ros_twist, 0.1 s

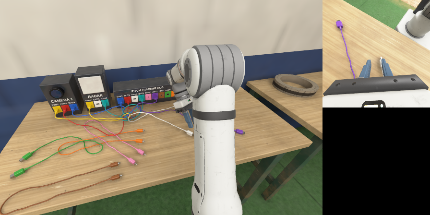R 472 -108 49, -54 -25 -81, -61 78 16, 30. Base. Head -12 38. Camera 8 133 529, 77 -16 -61, -20 -98 0

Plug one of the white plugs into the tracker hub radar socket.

twist: {linear: {x: -0.013, y: 0.023, z: 0.010}, angular: {x: -0.39, y: -0.16, z: 0.10}}
gripper: {position: 0.030}
cmd_vel: {linear: {x: 0.000, y: 0.000}, angular: {z: 0.00}}
head: {pan: 0.00, tilt: 0.00}
